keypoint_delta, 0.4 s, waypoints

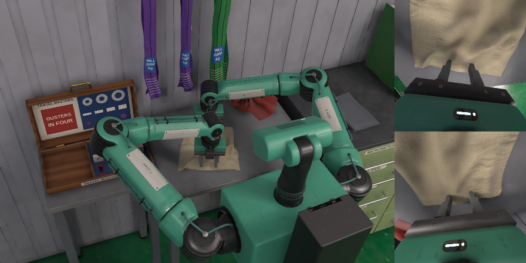R 79 1268 1312, 1 99 12, -100 1 -1, 43. L 79 1266 1116, 0 100 4, 100 0 0, 43. Base. Camera 1282, 2 70 71, 100 -3 0

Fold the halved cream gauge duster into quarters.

R500503501500501498500501498 L500505500 B500500500
